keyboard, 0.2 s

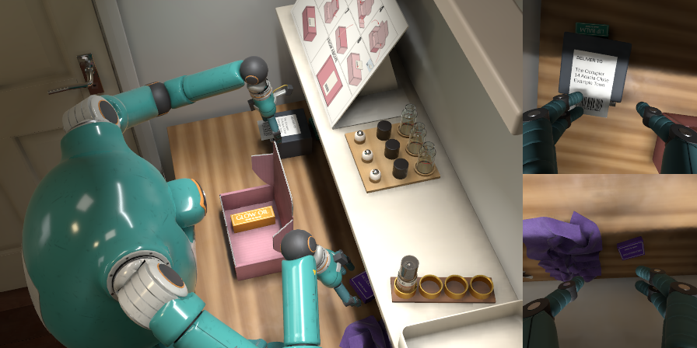R 117 1442 800, 50 86 9, -19 1 98, 72, tips 0 -45 145, 12 44 147, -12 44 147. L -57 1473 1322, 16 99 5, 29 0 -96, 74, tips 0 46 146, 12 -45 147, -12 -45 146. Base. Camera 1595, -5 79 62, 100 6 0

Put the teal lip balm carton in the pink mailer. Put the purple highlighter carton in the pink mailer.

R> d3 f4 w4 q1 j1 thumb 0 -1 0 middle 0 1 0 L> d5 w4 l1 z2 thumb 0 1 0
